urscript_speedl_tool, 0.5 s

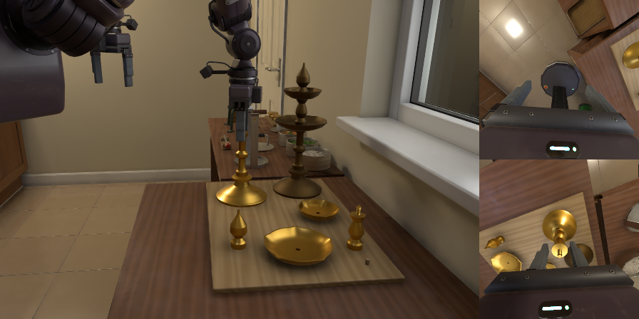R 8 232 915, 0 100 0, 14 0 99, 42. L -338 125 1064, 0 100 0, 84 0 -55, 110. Base. Camera 409, 0 31 95, 100 -1 0

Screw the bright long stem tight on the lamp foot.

speedl(in_tool([-0.001, 0.001, -0.001, 0.00, 0.00, -0.15]), a=5) # right
rq_move(255) # right
speedl(in_tool([0.000, 0.000, 0.000, 0.00, 0.00, 0.00]), a=5) # left
rq_move(0) # left
set_base([0.000, 0.000, 0.000])
